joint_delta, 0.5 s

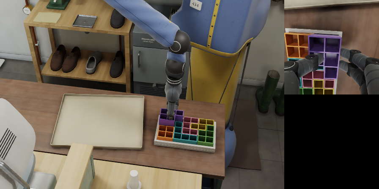R joints 111 11 -112 112 -66 13 -13, 627 93 88, -1 0 -100, -92 -39 1, 29, tips 0 -27 176, 15 25 178, -15 25 178. Torso joints 698. Base. Camera 1671 592 1266, -62 -39 -68, -53 85 1

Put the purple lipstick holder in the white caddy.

R490496495496503490499485t500515495i500487496m500487496 B500500500
